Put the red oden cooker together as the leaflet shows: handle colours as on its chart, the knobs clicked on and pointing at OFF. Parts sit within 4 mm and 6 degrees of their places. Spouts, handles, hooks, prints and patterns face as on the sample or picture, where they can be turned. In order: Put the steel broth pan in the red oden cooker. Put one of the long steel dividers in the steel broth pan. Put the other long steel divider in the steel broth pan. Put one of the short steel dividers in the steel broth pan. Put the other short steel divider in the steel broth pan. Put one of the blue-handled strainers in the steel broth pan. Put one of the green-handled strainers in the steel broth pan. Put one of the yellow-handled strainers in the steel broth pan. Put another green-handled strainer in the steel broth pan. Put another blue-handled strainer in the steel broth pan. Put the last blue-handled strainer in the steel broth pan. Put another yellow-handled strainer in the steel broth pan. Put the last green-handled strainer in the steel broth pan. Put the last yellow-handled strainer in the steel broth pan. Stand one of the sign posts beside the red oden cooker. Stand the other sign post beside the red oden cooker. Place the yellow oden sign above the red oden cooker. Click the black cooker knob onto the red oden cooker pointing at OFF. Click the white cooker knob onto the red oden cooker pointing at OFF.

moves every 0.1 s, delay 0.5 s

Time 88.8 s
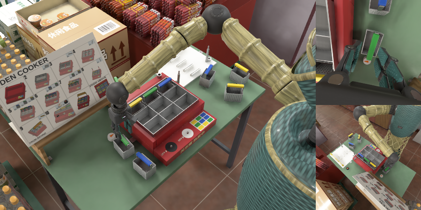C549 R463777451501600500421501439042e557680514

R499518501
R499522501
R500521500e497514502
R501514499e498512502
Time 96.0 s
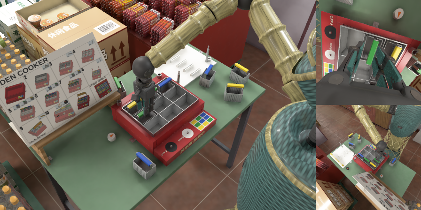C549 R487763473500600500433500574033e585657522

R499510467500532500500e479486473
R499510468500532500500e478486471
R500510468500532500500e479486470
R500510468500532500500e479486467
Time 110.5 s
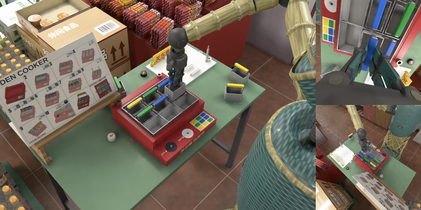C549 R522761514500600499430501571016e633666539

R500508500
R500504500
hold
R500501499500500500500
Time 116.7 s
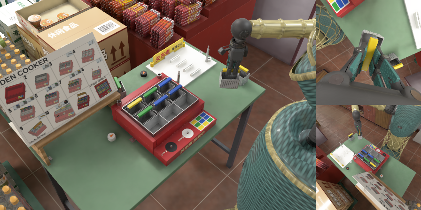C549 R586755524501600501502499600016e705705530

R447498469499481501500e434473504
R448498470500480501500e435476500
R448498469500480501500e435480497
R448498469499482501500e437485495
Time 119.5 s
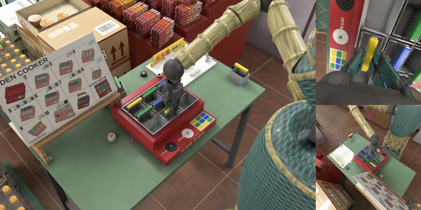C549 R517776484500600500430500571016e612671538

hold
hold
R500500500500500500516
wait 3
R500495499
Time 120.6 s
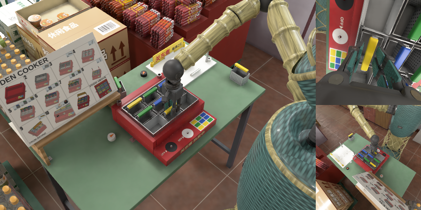C549 R517776484501600501430500571032e612670538

R468478525501492500500e489498497
R458495532500485500500e478508499
R454509536500478500500e472517500
R453515538501473500500e468521499
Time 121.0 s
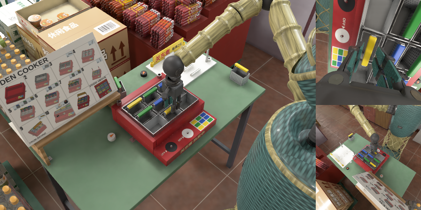C549 R516770484501600500430501571032e614667538

R453517538501471501500e467523498
R451516538501470501500e466524497
R452516538501470501500e465525495
R452517538501471501500e464526493
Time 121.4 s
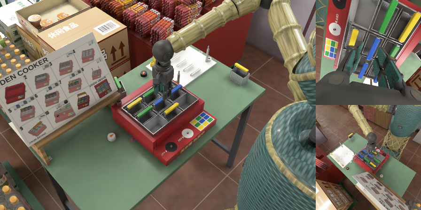C549 R504759494501600500422501562037e610667536

R452517538501471501500e462526490
R453517538501471501500e462527488
R453517537501473501500e460527484
R458515533501479502500e461524483
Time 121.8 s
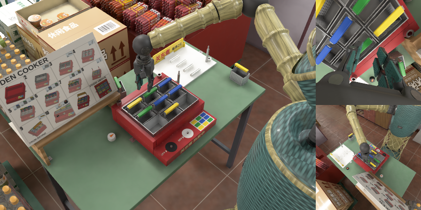C549 R483765511501600500403501524037e596676536

R469511524502488501500e472521486
R481507515502495501500e481513490
R491504507
hold
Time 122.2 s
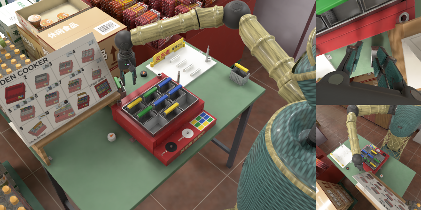C549 R463772528501600499402501481037e579688531

R500500500
hold
R500504500
R501514500
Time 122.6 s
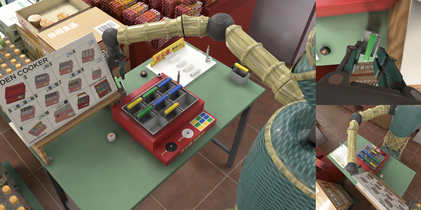C549 R449777539501600499408501461037e565697525

R501522500
R500524500
R500519500
R500509499
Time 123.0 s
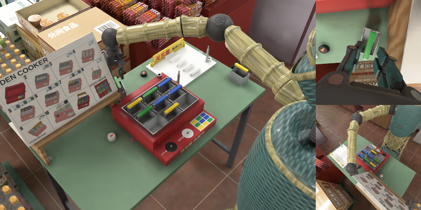C549 R448777540500600500408500461037e565697525

hold
hold
R500500500500500500463
hold
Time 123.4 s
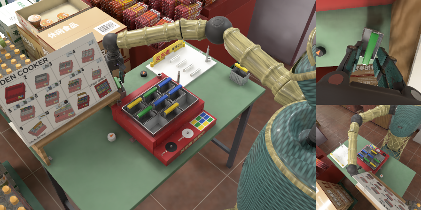C549 R448785540500600500408500461037e564701524

hold
hold
hold
hold
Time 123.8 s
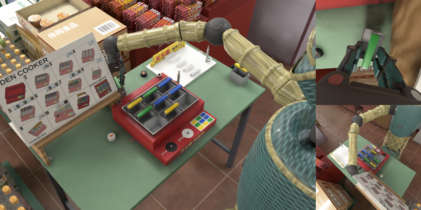C549 R448787540500600500408500461037e564702524

R500486500e504495501
R500470500e505487501
R502451499e508476501
R504441497e510470501
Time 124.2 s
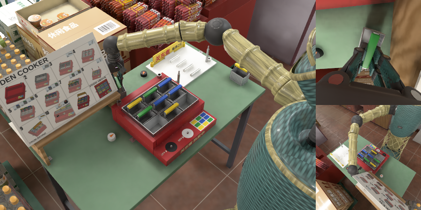C549 R448788540500600500408500461016e564702524

R515440493e519467506
R528448488500503500500e532466512
R543461483500512500500e545467517
R553473478499520500500e552472519
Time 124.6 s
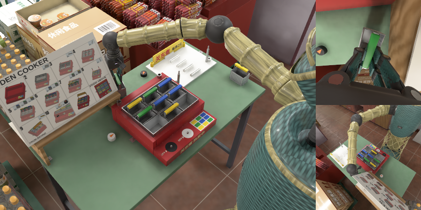C549 R448779540500600501408500461016e565699525

R558482475498525499500e555477518
R558485475498528499500e554479515
R559487475499529499500e553479511
R560487475499529499500e552483509
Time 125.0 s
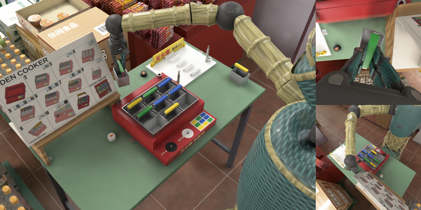C549 R457755536499600502406500465016e574685528

R559486474498529499500e552485507
R559487475498529499500e551486504
R559487475499529499500e551487502
R559488475499528498500e551491501
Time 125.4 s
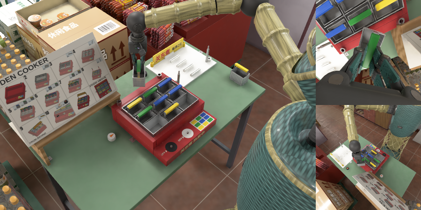C549 R482748526499600501400499502016e598674535

R557492475499524498500e550496501
R554502477499518499500e546502501
R542520482499510499500e533510503
R528535487e518516505
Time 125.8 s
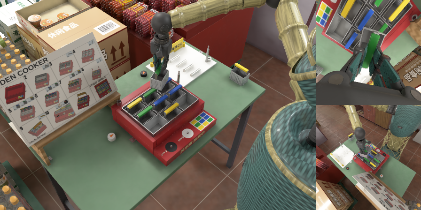C549 R508742515499600501410498544016e621666538

R514538494e505515505
R504529498e499510504
R501515498
R500503498
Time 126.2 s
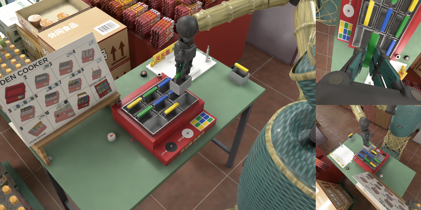C549 R531741505499600501429498570016e643664539

R500499499
hold
R500501500
R500509500499500501500
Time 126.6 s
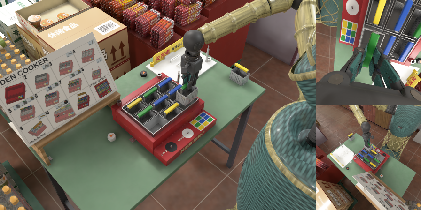C549 R537755503501600500430500571016e647670541

R500519500
R500526500499500501500
R499529500e495513505
R499529499e493514505
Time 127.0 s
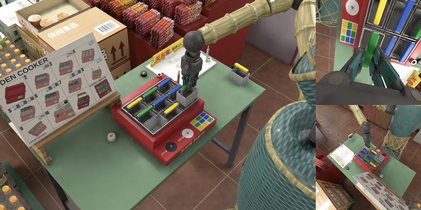C549 R537756503500600500430500571016e647670541

R499528499
R499521499
R500513499
R500505499
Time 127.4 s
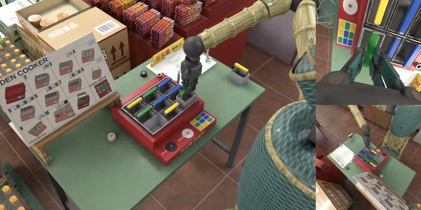C549 R537765503499600499430500571016e646673542

hold
hold
R500500500
hold
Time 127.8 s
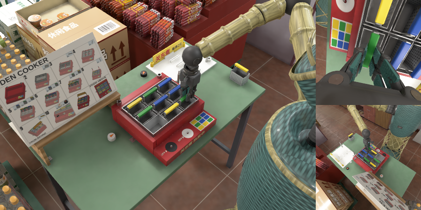C549 R536775503499600499430500571016e643678543

hold
hold
hold
hold
hold
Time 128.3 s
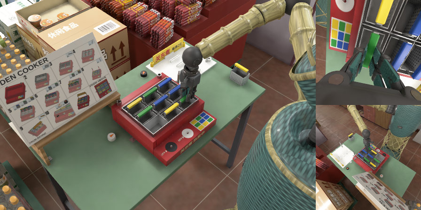C549 R536776503499600499430500571016e643678543

hold
R500500500500500500516
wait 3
R500497499
R501487500
R504477503500501500510
R513474510500502500500
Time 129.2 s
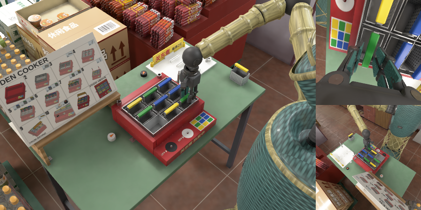C549 R536776503499600499430500571032e643678543

R524479519500504500500e538506498
R534491529500513500500e550516498
R541503535500522499500e556522497
R544508536500527499500e556526494
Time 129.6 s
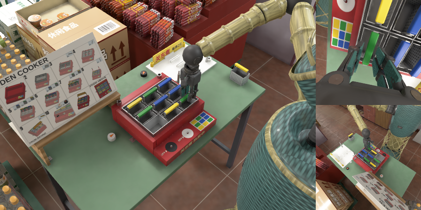C549 R537772503499600499430500571032e644677543

R543508535500530499500e554528492
R543508535501532499500e552529489
R543508536501532499500e548532487
R543508536500531498500e546535486
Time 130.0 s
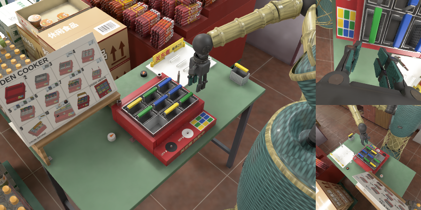C549 R549766513498600499441500580042e660679542

R543508536500531498500
R543509535501531499500
R543508535501532499500
R543508535501532498500
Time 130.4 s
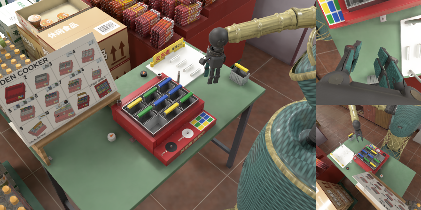C549 R568769529498600500482500598042e684691538

R543508536501531498500
R542508536500527499500
R541507534500523499500
R532505526501515499500
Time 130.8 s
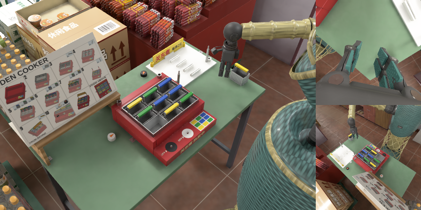C549 R587773544498600500528501596042e704707531

R521503517e509515491
R509501508501502499500e504509496
hold
hold
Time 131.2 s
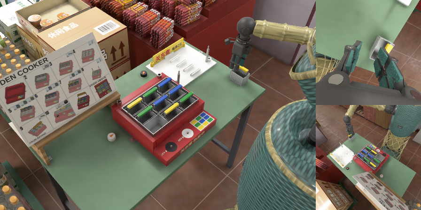C549 R605776560499600499566501575042e718722521

hold
hold
R499499498
R498499498
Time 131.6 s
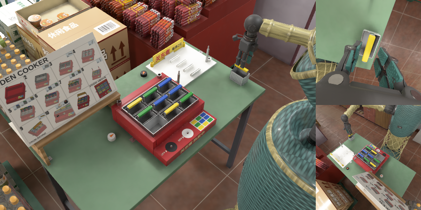C549 R613778567499600500573501568042e723730517

R498499497
hold
hold
hold
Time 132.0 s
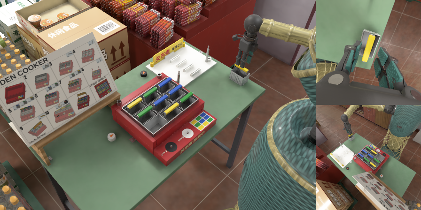C549 R613778567500600500573500568042e722729517

R500501501
R500506501
R500516501
R501523501
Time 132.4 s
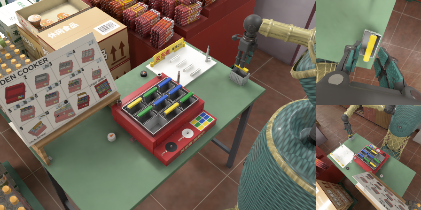C549 R613777566500600500573500568042e722729517

R500524500
R499517499
hold
R499500498
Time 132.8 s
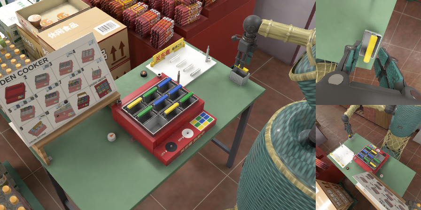C549 R612779566500600500573500568042e722729517

hold
R499498498500499500460
R499498499500499500460
R499499499500500499462
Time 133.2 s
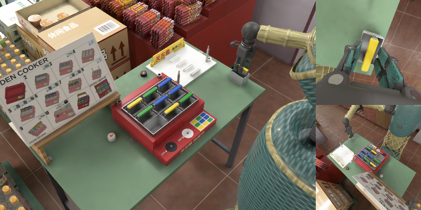C549 R613788566500600500573500568042e722729517

hold
hold
hold
hold
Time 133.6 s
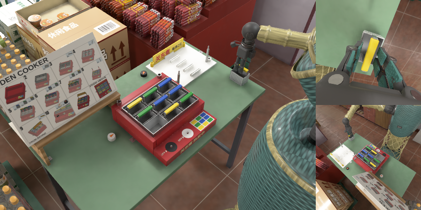C549 R613788566500600500573500569028e722729517

hold
hold
hold
R502501501
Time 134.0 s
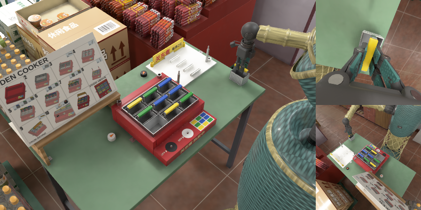C549 R612788566501600500573499569016e722728518

R502501502
R501501501
R500501500
hold
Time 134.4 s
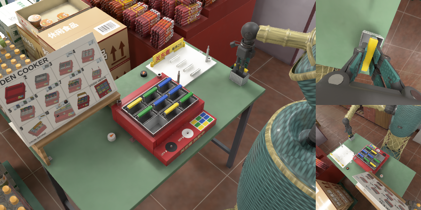C549 R612788566501600500573499569016e722728518

hold
R500487499
R499472499
R497455498500500500500
R493444494
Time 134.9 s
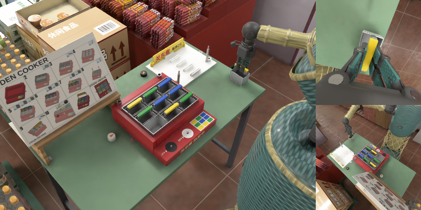C549 R613788567500600500573500569016e723729517

R481445484500499500500
R469453473500497500500
R459467464500492499500
R453479458500486499500
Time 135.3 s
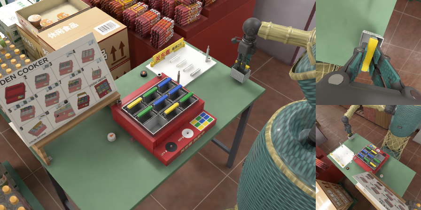C549 R613780567500600500573500569016e722729517

R450486455500481500500
R451489455499478501500
R451489455499477501500
R452490456499477501500
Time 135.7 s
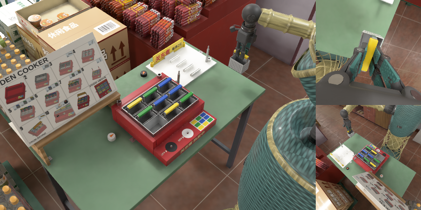C549 R605759560500600500570500571016e718722522

R452491458499477501500
R453492459499477501500
R455492461499476501500
R456492462499476501500e447467508
